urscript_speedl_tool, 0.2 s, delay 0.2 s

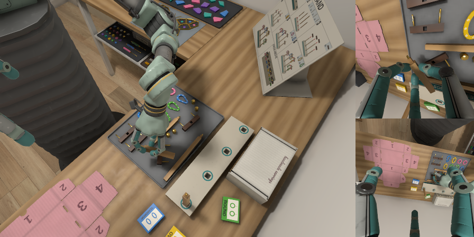R -290 254 167, 0 100 0, 87 0 50, 142, tips 0 -82 147, 71 41 147, -71 41 147. L -110 607 258, -21 91 -35, 22 40 89, 18, tips 0 18 146, 14 -9 145, -14 -8 145. Base. Camera 690, -3 86 52, 100 3 0

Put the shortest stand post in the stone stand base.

speedl(in_tool([0.000, 0.000, 0.000, 0.00, 0.00, 0.00]), a=5) # right
rq_move(0) # right
set_thumb([0.000, 0.000, 0.000]) # right
set_index([0.000, 0.000, 0.000]) # right
set_middle([0.000, 0.000, 0.000]) # right
speedl(in_tool([-0.103, 0.014, -0.062, 0.50, 0.01, -0.50]), a=5) # left
rq_move(249) # left
set_thumb([0.000, 0.000, 0.000]) # left
set_index([0.000, 0.000, 0.000]) # left
set_middle([0.000, 0.000, 0.000]) # left
set_base([0.000, 0.000, 0.00])
